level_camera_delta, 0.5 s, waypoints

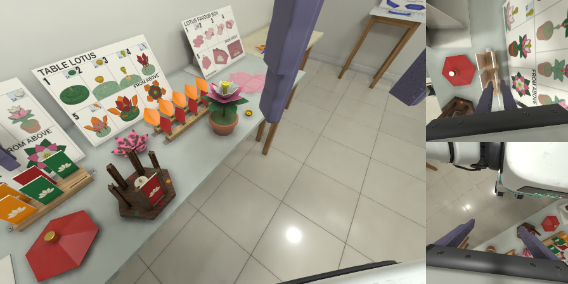R 119 94 139, 0 100 0, -98 0 -18, 128. L -511 374 265, 0 100 -1, -78 0 63, 22. Base. Camera 542, 0 75 66, 100 0 0

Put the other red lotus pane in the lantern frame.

R500500500 L499561500501500500501 B500500500
